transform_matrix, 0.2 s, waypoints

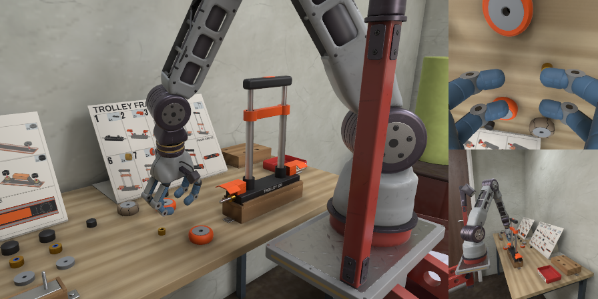R 647 264 70, 20 -14 -97, -4 99 -15, 32, tips 18 -24 131, 18 24 130, -18 24 131, -18 -24 131. Base. Camera 14 660 426, 72 -63 -28, -66 -75 0
matrix: -0.980 -0.040 0.196 0.647 -0.068 0.988 -0.137 0.264 -0.188 -0.148 -0.971 0.070; gripper: 0.032; thumb: 0.018 -0.024 0.131; index: 0.018 0.024 0.130; middle: -0.018 0.024 0.131; ring: -0.018 -0.024 0.131
base: 0.000 0.000 0.000

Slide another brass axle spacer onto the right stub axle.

matrix: -0.954 0.176 0.243 0.657 0.149 0.981 -0.124 0.283 -0.260 -0.082 -0.962 0.065; ring: -0.018 -0.023 0.131
